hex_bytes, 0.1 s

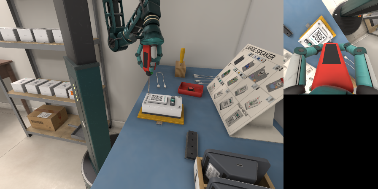R 36 189 599, -3 100 0, -14 0 99, 37, tips 0 -29 152, 26 15 151, -18 11 151. Base. Camera 1239, 0 48 88, 100 0 0

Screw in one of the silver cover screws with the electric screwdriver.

7FB7FD84E800800800D8D800800800800800800800800800800800800
